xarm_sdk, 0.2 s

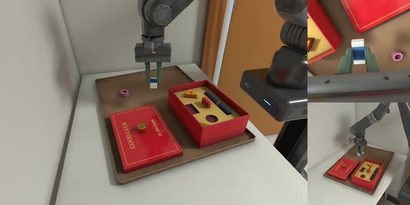R 572 -34 120, 1 0 -100, 98 -22 1, 23. Base. Camera 670 538 433, -14 -81 -58, -98 18 -2
arm.set_servo_cartesian([572.2, -34.4, 119.5, 179.7, 0.1, 77.4])
arm.set_gripper_position(174)
base.move(0.0, 0.0, 0.0)

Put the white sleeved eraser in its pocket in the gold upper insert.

arm.set_servo_cartesian([535.0, 7.1, 119.9, 180.2, 0.1, 85.4])
arm.set_gripper_position(137)
